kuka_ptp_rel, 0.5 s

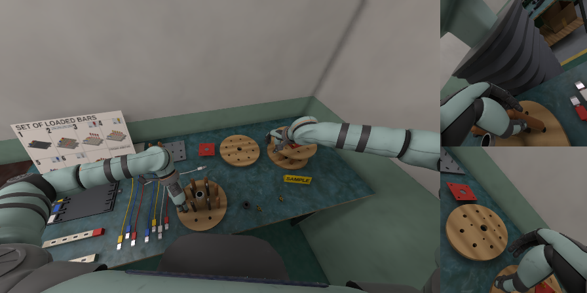R joints 69 64 -83 105 65 -51 68, 509 -199 172, 0 0 -100, 94 34 0, 42, tips 13 12 105, 20 66 105, 6 67 106. L joints 39 56 -61 116 123 -90 -55, 261 159 104, 0 0 -100, 75 66 0, 11, tips 14 -27 104, 20 -50 105, 6 -52 105. Torso joints 384. Base. Head 3 49. Camera 80 5 663, 65 3 -76, 5 -100 0

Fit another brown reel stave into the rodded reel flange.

R: GRIP(42.7)
L: PTP_REL {A1 -0.68, A2 -0.14, A3 0.41, A4 -0.37, A5 -0.53, A6 0.53, A7 -1.22}
L: GRIP(0.0)
